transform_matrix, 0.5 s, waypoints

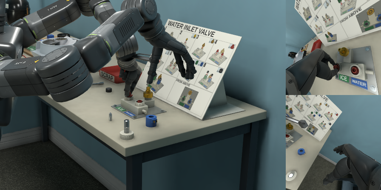R 532 -205 201, 0 0 -100, 92 38 0, 96, tips 15 -12 123, 21 106 124, 4 106 125, -13 107 122, -28 104 102. L 464 115 57, -20 11 -97, -50 -87 0, 3, tips 15 -34 124, 16 -59 125, 7 -45 63, -10 -43 56, -22 -42 51. Camera 261 -1452 564, 15 94 -31, 99 -16 1
right matrix: -0.382 0.924 0.001 0.532 0.924 0.382 0.003 -0.205 0.003 0.002 -1.000 0.201; gripper: 0.096; thumb: 0.015 -0.012 0.123; index: 0.021 0.106 0.124; middle: 0.004 0.106 0.125; ring: -0.013 0.107 0.122; little: -0.028 0.104 0.102
left matrix: 0.844 -0.499 -0.197 0.464 -0.486 -0.866 0.114 0.115 -0.228 -0.001 -0.974 0.057; gripper: 0.003; thumb: 0.015 -0.034 0.124; index: 0.016 -0.059 0.125; middle: 0.007 -0.045 0.063; ring: -0.010 -0.043 0.056; little: -0.022 -0.042 0.051

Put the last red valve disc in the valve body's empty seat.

right matrix: -0.382 0.924 0.001 0.532 0.924 0.382 0.002 -0.205 0.002 0.002 -1.000 0.201
left matrix: 0.843 -0.499 -0.198 0.465 -0.487 -0.866 0.112 0.115 -0.228 0.002 -0.974 0.056; gripper: 0.009; thumb: 0.015 -0.029 0.124; index: 0.016 -0.064 0.125; little: -0.021 -0.041 0.052
